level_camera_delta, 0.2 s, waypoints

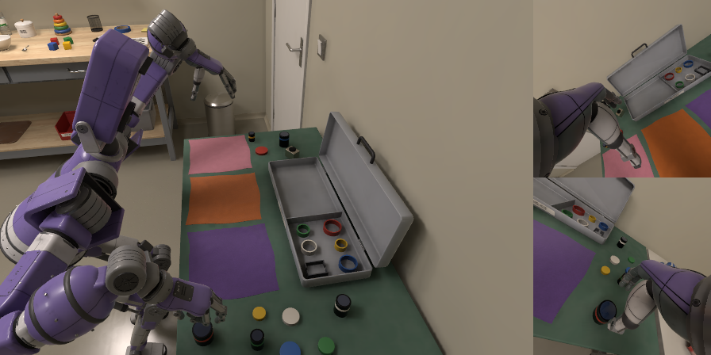R -151 709 368, 0 100 0, 100 0 0, 68, tips 15 5 124, 24 88 125, 7 88 125, -10 40 66. L -163 446 926, 0 100 0, -98 0 -17, 96, tips 15 12 123, 21 -106 124, 4 -106 125, -13 -107 122. Base. Camera 1613, 0 64 77, 100 0 0

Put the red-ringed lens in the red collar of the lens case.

R500524500500500500499t500500500m500500500r501500499 L500501500 B500500500
